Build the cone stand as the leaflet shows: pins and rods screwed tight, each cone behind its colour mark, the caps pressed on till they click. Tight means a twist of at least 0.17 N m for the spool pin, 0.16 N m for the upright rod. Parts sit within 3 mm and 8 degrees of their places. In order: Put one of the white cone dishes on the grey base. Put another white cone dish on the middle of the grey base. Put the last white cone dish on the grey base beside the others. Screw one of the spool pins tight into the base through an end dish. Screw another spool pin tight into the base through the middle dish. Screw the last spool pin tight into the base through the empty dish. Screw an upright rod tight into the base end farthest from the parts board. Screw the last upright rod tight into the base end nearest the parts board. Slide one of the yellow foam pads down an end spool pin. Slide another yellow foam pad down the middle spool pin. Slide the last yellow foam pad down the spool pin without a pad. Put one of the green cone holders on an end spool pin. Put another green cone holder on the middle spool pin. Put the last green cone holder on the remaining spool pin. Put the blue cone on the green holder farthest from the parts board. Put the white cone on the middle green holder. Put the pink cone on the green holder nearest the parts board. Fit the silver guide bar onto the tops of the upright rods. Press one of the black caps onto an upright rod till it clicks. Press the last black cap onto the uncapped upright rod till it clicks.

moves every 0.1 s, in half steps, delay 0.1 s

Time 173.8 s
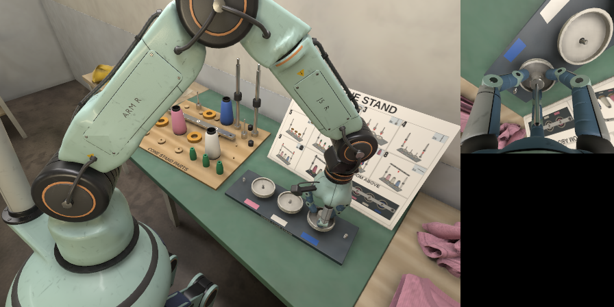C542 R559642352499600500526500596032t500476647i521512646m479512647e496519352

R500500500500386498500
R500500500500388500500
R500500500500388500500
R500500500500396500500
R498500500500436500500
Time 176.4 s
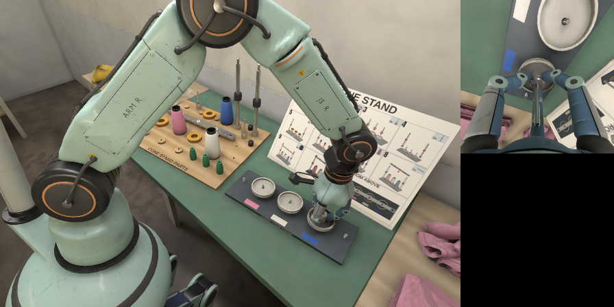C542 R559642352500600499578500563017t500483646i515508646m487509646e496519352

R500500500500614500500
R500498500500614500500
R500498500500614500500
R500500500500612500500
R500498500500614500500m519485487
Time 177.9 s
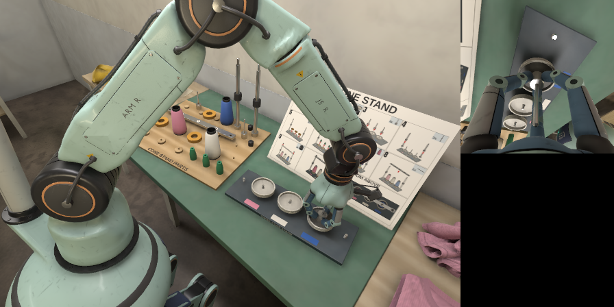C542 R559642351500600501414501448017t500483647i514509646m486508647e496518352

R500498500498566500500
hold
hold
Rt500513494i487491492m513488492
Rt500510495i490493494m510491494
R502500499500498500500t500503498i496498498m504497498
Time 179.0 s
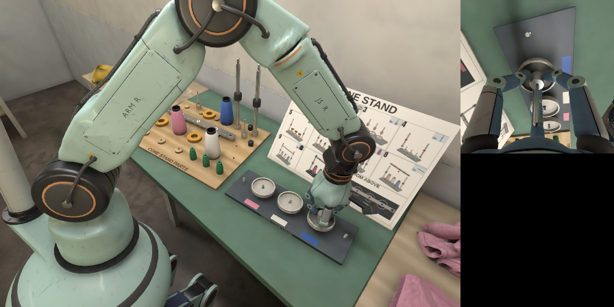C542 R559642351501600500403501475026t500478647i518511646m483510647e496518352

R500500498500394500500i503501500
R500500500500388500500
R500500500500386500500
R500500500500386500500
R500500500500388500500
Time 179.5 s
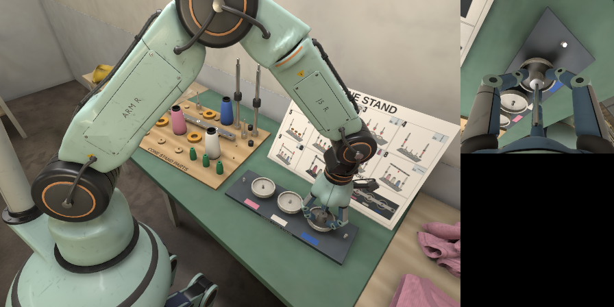C542 R559642351500600500459500409034t500475647i521512646m478513646e496518352

R500500500500388500500
R500500500500386500500
R500500500500388500500
R500500500500388500500
R500500500500386500500
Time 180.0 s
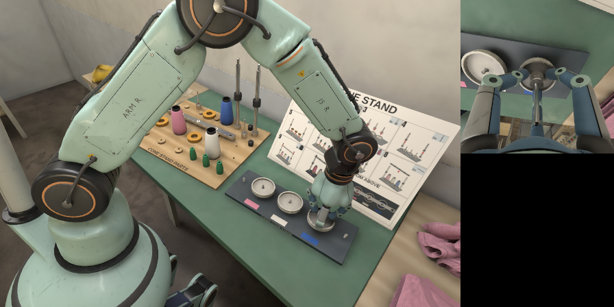C542 R559642351500600500567500426034t500475647i521512646m478513646e496519352

R500500500500388500500
R500500500500386500500
R500500500500388500500
R500500500500388500500
R500500500500388500500
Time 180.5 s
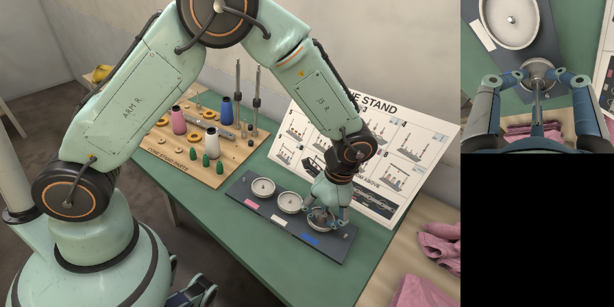C542 R559642351500600500597500523034t500475647i521512646m478513646e496519352

R500500502500388500500
R500500502500390500500
R500500500500386500500
R500500500500388500500
R500500500500386500500
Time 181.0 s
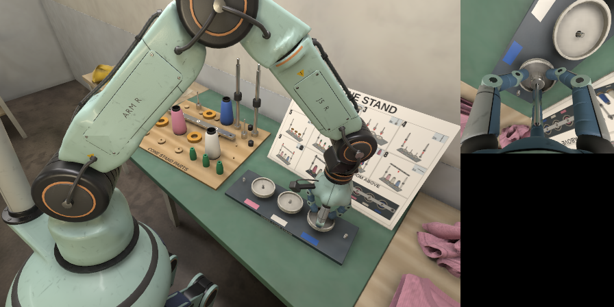C542 R559642351500600500528500596034t500475647i521512646m478513646e496519352

R500500500500388500500
R500500500500388498500
R500500500500388498500
R500500500498394500500
R500500500498434500500
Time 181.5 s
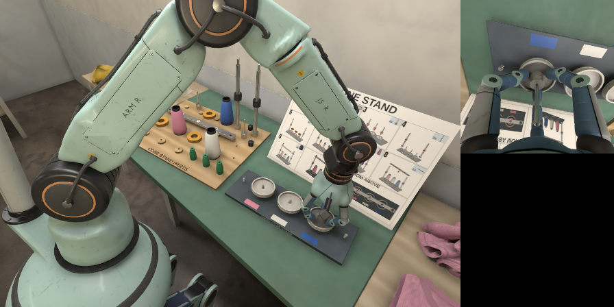C542 R559642352500600500438500579034t500475647i521512646m478513646e496518352

R500500500500476500500
hold
hold
R500500500500504500500t500505500i496498500m504498500
hold
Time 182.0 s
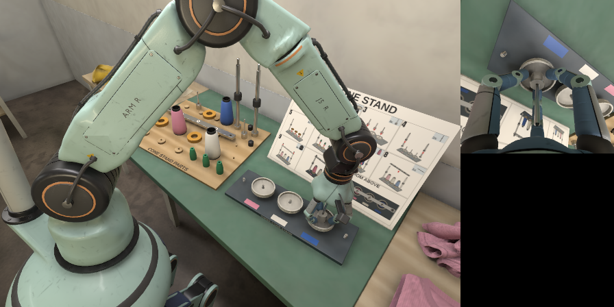C542 R559642351500600500418500557034t500475647i521512646m478513646e496518352

R500500500500504500500t500505500m504498500
R500500500500506500500t500505500i496498500m504498500
R500500500500506500500t500505500i496498500m504498500
R500500500500512500500t500500499i496498500m504498500
R500500500500548500500t500502499i500499500m500499500
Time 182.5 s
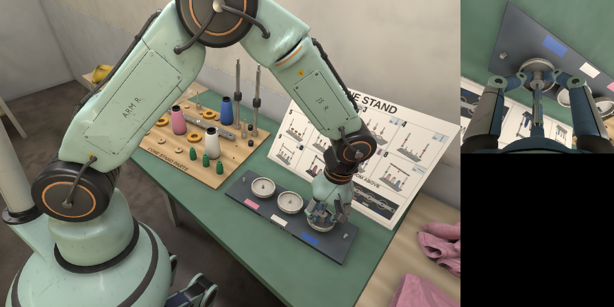C542 R559642351500600500421500562021t500482647i516509647m484510647e496518352

R500502500500586500500t500512494i488493493m512492493
R500502500500604500500t500522489i476487484m524485484
R500500500502608500500t500527484i468483476m531480475
R500500500502610500500
R500498500500608500500i469485477
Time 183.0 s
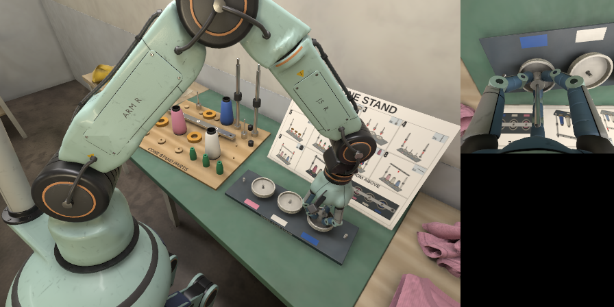C542 R559642351500600500494500600017t500485646i515507645m486510646e496519352

R500498500500608500500m529479476
R500498500500608500500
R502498500500608500500
R502498500502610500500
R502498500502610500500
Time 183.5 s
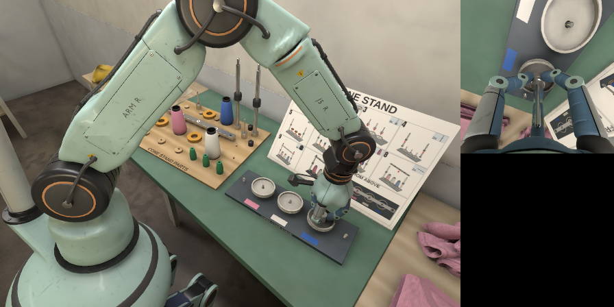C542 R559642352500600499581500558016t500485646i514507645m486510646e496519352

R502498499500608500500
R502498499500608500500
R502498499500602500500
R500498498500562500500
R500498498500524500500t500525485i468486477m529478475
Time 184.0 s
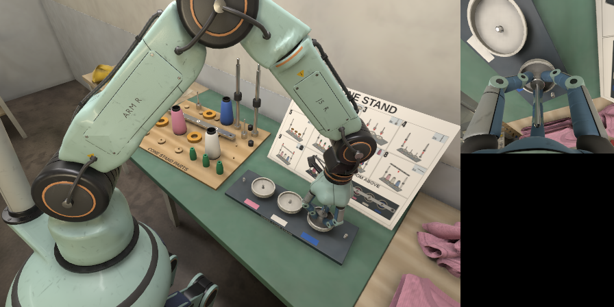C542 R559642352500600500596500473016t500485646i514507645m486510646e496519352

hold
hold
R500498498500514500500
R500498498500530500500
R500498498500536500500
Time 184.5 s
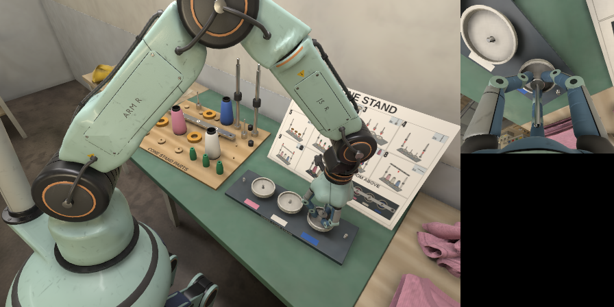C542 R559642352499600500590500456016t500485646i514508645m485509646e496519352

R500498498500538498500
R500498498500538498500
R500498498500538500500
R500498498500538500500
R500498498500538500500
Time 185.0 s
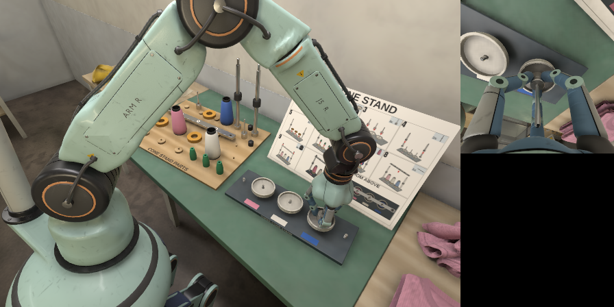C542 R559642352500600500571500429016t500485646i514508645m485508646e496519352

R500498498500538500500
R500498498500538500500
R500498498500538500500i468487477
R500498498500538500500
R500498498500538500500
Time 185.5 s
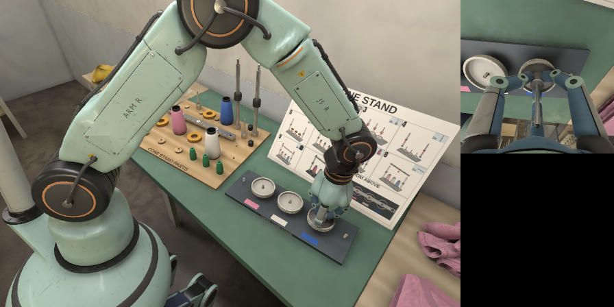C542 R559642352500600500541500409016t500485646i514508645m485508646e496519352

R500498498500538500500
R500498498500538500500
R499498498500538500500
R499498498500538500500
R500498498500538500500
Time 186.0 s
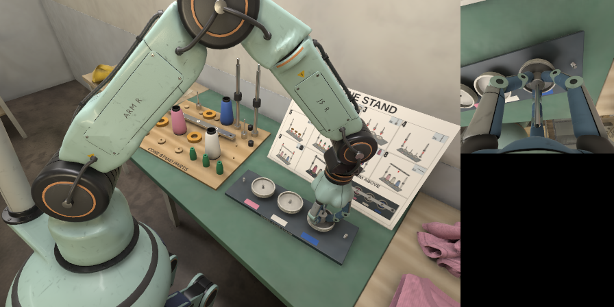C542 R559642352500600500503500400016t500485646i514507645m485509646e496519352

R500498498500540500500
R500498498500538500500
R500498498500528500500i467489477
R500498498500518500500
R500498498500514500500i466491476
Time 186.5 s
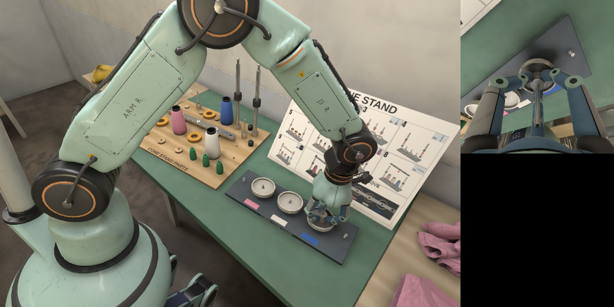C542 R559642352499600500474500403016t500485646i515506645m487510646e497519352

R500500500500496500500
hold
Rt500524486i465491477m528476475
hold
hold
Rt500514493i479493489m518486488
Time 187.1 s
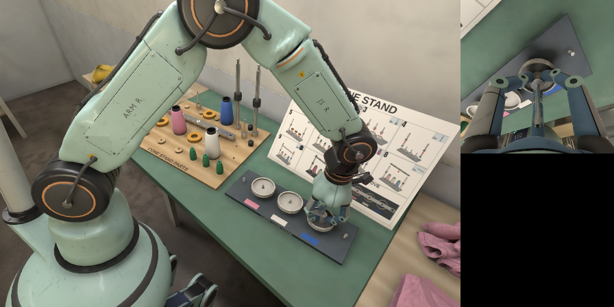C542 R559642352500600500474500403017t500485646i516507646m486510646e497519352

R500498502t500501499i498499499m502499499
Rt500498500i501501500m499501500
R500494502t500496500i502502500m497501500
R500474500500500500500t500491500i506505500m492503500
R498450501500498500500t500491500i507506500m491503500
R489424512500490500500i505505500m494502500
R477408525500478500500i502502500
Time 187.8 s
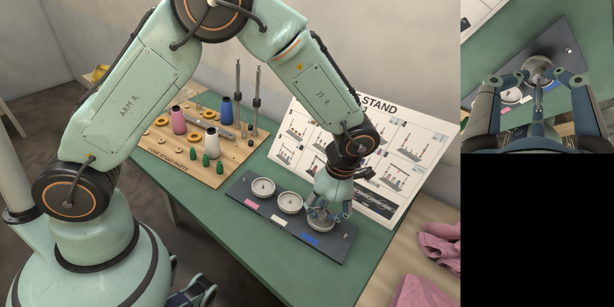C542 R559634352500600500475500403035t500475646i523512646m478514646e491514352

R460418546500460500500m499499500
R446438563500442502500
R434464577500432502500t500500501i498500500
R430482584500426500500
R428494585500424500500
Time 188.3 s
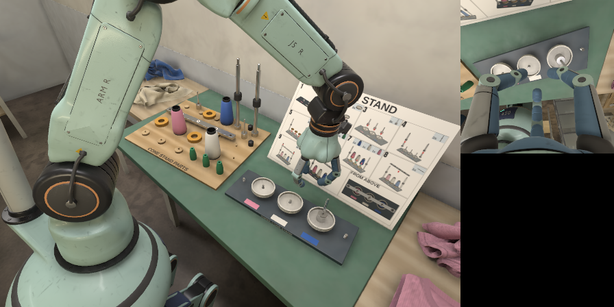C542 R546618368500600500523500403038t500473646i524513646m476513646e474504357

R428500585501424502500
R428502585501422502500
R428502585502422500500
R426500585502422500500
R428500583501424502500
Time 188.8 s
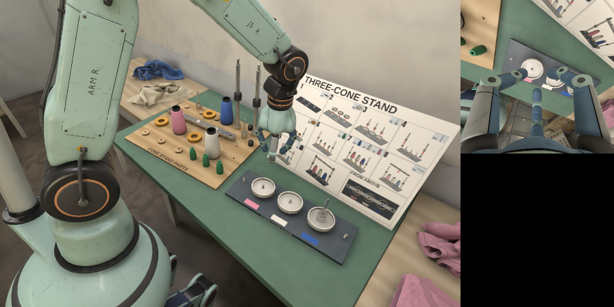C542 R528617389500600500578500437038t500473647i523514646m476513646e465501361

R430500586501424502500
R429502588502424500500
R431502588502424500500
R435502591502424500500
R440502594501424502500
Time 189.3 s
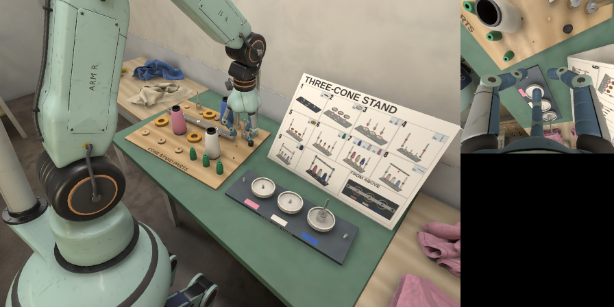C542 R507617415500600500599500511038t500473647i523514646m476513646e458501367

R441502597500422502500
R447504598500422500500
R451504601502424500500
R453504602501424502500
R455504602501424502500
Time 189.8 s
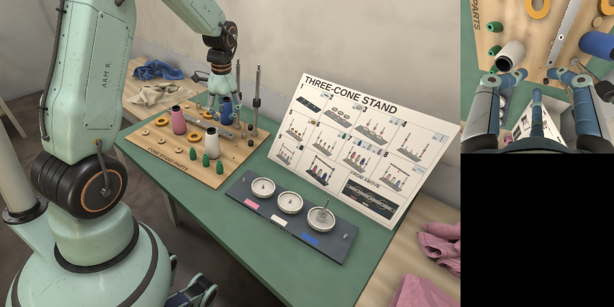C542 R492618442500600499566500575038t500473647i523514646m476513646e458507380

R455504600502424500500
R455504602502424500500
R455504602502424500500
R455504602502424500500
R455504600502424500500
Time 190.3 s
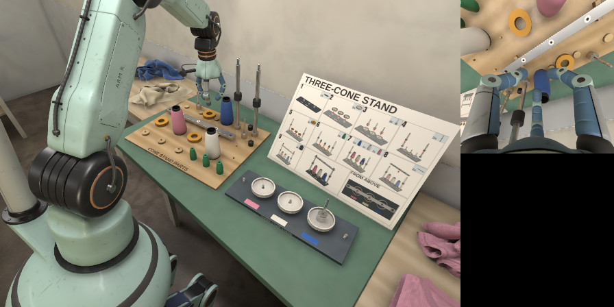C542 R480619470500600499500501600038t500473647i523514646m476513646e456519397

R453506600502424500500
R456508598502426500500
R459510593502430500500
R466514574502444500500
R477518554502460500500
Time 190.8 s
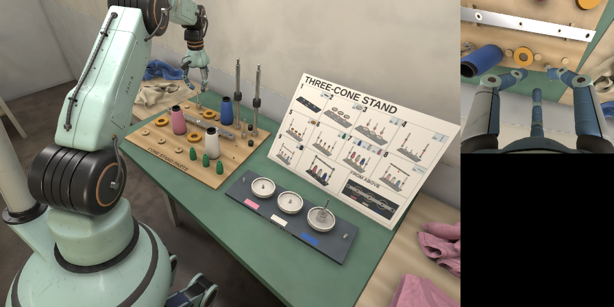C542 R468621496500600499437501577038t500473647i523514646m476513646e451539414

R489514528502478500500
R498508510
R500504502
hold
R500502500
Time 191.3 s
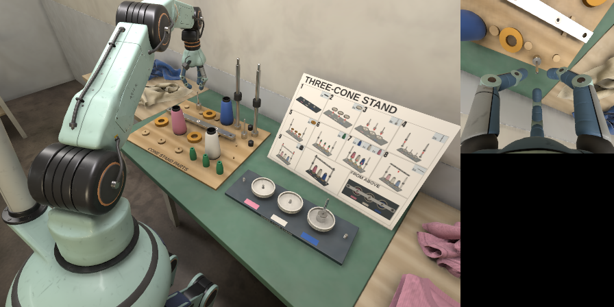C542 R466624501500600500427500568038t500473647i523514646m476513646e451544417

hold
hold
hold
R500516498
R500536498
R500554498
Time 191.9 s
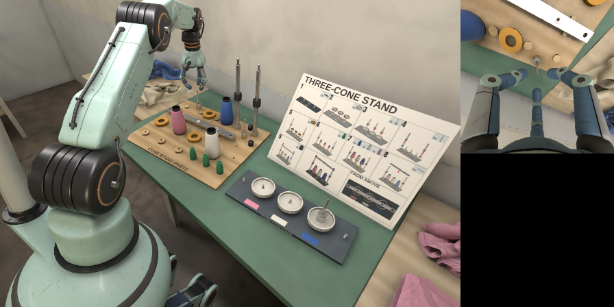C542 R466625501500600500427500568038t500473647i523514646m476513646e451544417

R500566500
R502570500
R502566500
R500552500
R500536500
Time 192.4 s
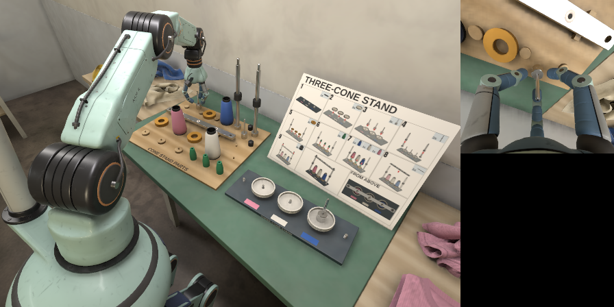C542 R466643501500600500427500568038t500473647i523514646m476513646e452551420

R500518500
R500504500
hold
hold
Rt500506500i496498500m504498501
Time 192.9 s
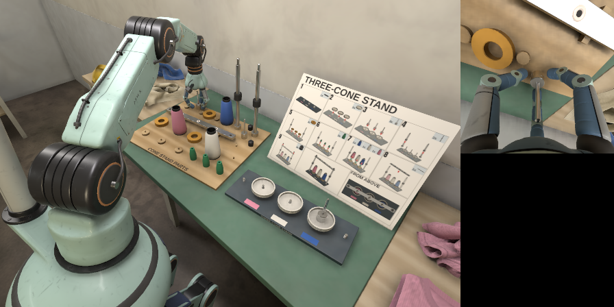C542 R466647501500600500427500568038t500473647i523514646m476513646e452552421

hold
Rt500506500i496498500m504498500
Rt500506500i496497500m505497500
Rt500506500i496497500m505497500
Rt500506500i496497500m505497500
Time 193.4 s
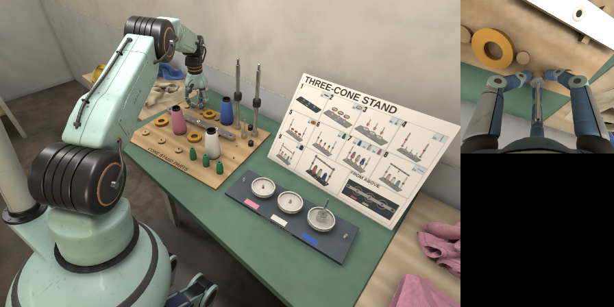C542 R466647501500600500427500568023t500483647i518510647m482510647e452552421

Rt500499500i495498500m505497500
Rt500505497i495497497m506497497
Rt500512494i487493493m514492492
Rt500518491i480489488m521489487
Rt500518491i479488487m522488486
hold
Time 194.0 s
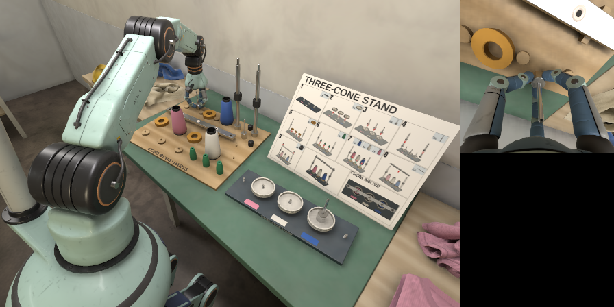C542 R466647501500600500427500568017t500486646i516509646m485509647e452552421

Rt500516492i479488487
hold
hold
R500476500
R503450497
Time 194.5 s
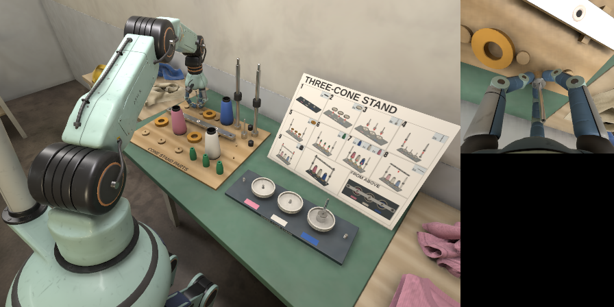C542 R466645501500600500427500568017t500486646i516509646m485509646e452551420

R508426483500498500500
R518414467500496500500
R532420446500494500500
R540438427500492500500
R545460416498490500500
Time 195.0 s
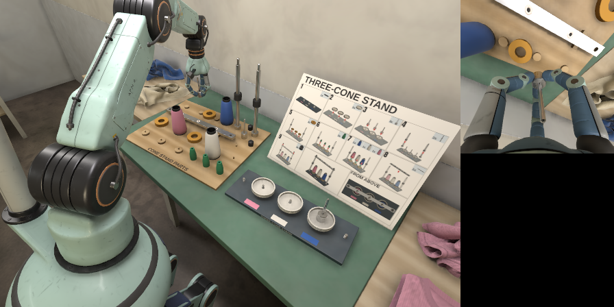C542 R471627492500600501424500566017t500486646i516509646m485509646e453537413

R551474409498488500500i478489487
R553486408498488500500
R553494408498488500500
R551500407498488500500
R554504406500488500500
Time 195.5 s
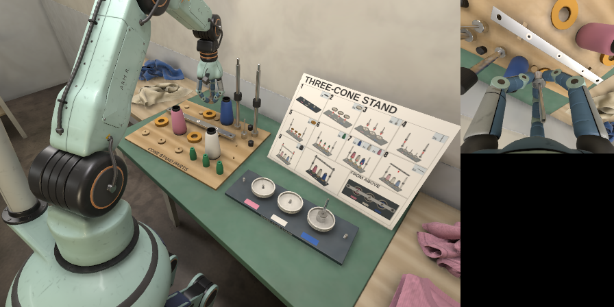C542 R485622467500600500418500557017t500486646i516509646m485509646e458519396

R553504408500490500500
R554504406498490500500
R551504407498488500500
R551504407498488500500
R551504407498488500500
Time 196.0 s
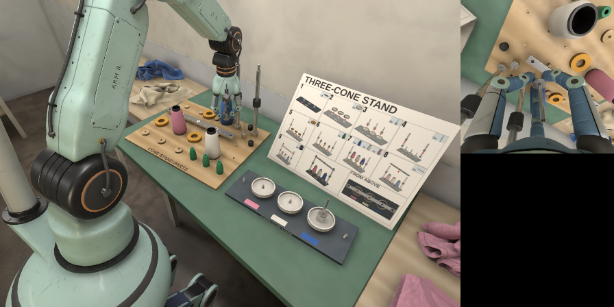C542 R499623441500600501412499547017t500486646i516509646m485509646e461509382

R553504408498488500500
R554504406498490500500
R553504408499490498500
R554504406499488498500
R554504406498488500500
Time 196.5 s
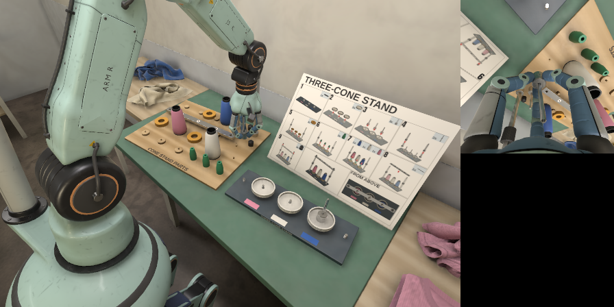C542 R515624413500600501407500537017t500486646i516509646m485509646e465504370

R552504406498488500500
R553502408500488500500
R553504410500488500500
R553504408499490498500t500515492i477489486
R551506407499490498500
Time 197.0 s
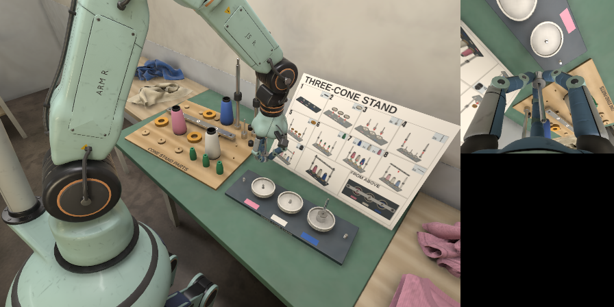C542 R529626388500600501404500526017t500486646i516509646m485509646e470504362

R551512409498488500500
R549522415498488500500
R545532425498490500500
R532542446
R517544471499498498500
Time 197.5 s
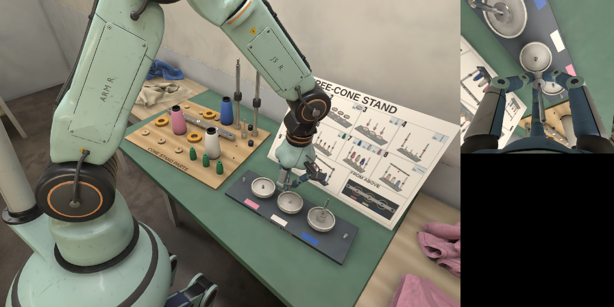C542 R541633367499600501402499518017t500486646i516509646m485509646e480508358

R507530489499498498500
R500512498
hold
R500502500
hold
